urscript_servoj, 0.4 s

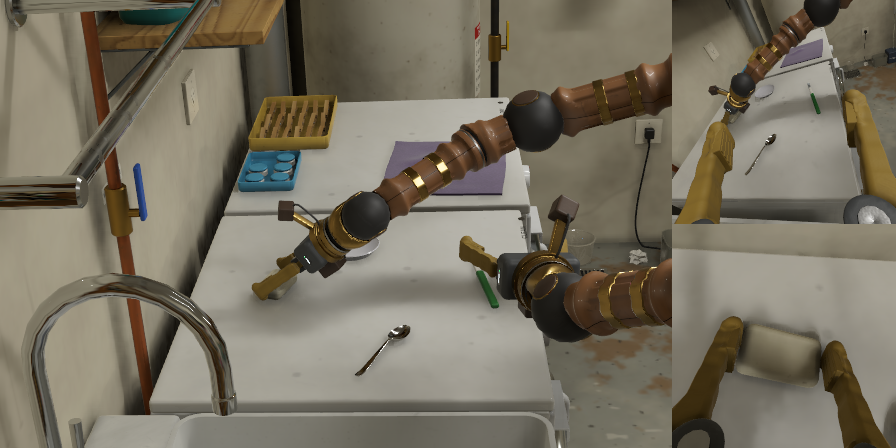R joints 75 12 82 42 33 47 80, 760 -211 25, 74 -25 -62, -32 -95 0, 73. L joints 127 63 32 124 33 -31 43, 407 127 239, 19 -97 -17, -98 -17 -10, 100. Torso joints 425. Camera 497 1319 849, 9 -90 -43, -100 -8 -6
servoj([1.3134, 0.2124, 1.4328, 0.7314, 0.5752, 0.8268, 1.3990]) # right
rq_move(68) # right
servoj([2.2234, 1.0950, 0.5604, 2.1559, 0.5716, -0.5487, 0.7477]) # left
rq_move(0) # left
set_torso([0.425])

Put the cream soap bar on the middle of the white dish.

servoj([1.3875, 0.3383, 1.4422, 0.9590, 0.5916, 0.9320, 1.4126]) # right
rq_move(92) # right
servoj([2.2232, 1.0952, 0.5612, 2.1574, 0.5722, -0.5471, 0.7470]) # left
